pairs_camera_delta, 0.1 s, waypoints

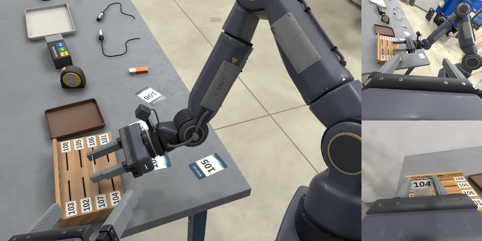R -186 98 797, -93 38 -2, -28 -65 70, 53. L -120 115 485, 25 -38 89, 91 -22 -35, 110. Camera 719, 1 -73 -68

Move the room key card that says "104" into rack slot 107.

R: position x=+0 y=+9 z=+8 rotation rx=+0.5 ry=+0.4 rz=-0.3 grip=-6 | L: position x=+0 y=+0 z=+0 rotation rx=+0.0 ry=+0.0 rz=+0.0
